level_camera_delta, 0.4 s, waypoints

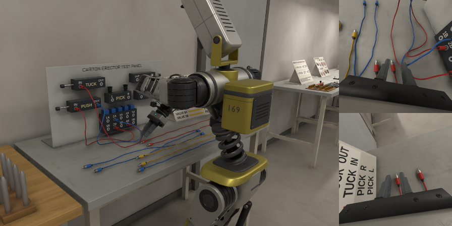R 334 475 1815, 52 71 47, 67 0 -74, 24. L -113 476 1321, -62 70 -36, -50 0 87, 32. Base. Camera 526, 1 27 96, 100 -2 0

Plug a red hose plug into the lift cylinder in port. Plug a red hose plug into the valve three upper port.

R496536497500497500500 L498535498500499500500 B500500500
